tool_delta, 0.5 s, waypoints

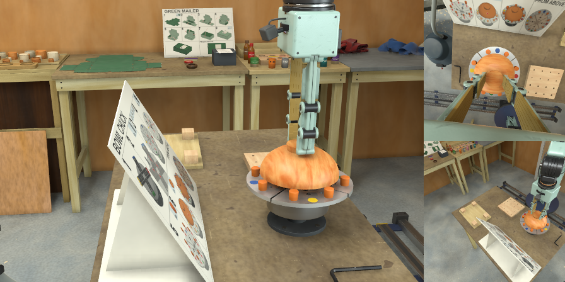R 170 319 915, 0 100 0, -11 0 99, 52. Base. Camera 507, 0 34 94, 100 1 0

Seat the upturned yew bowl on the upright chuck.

R500500513500500500491 B500500500
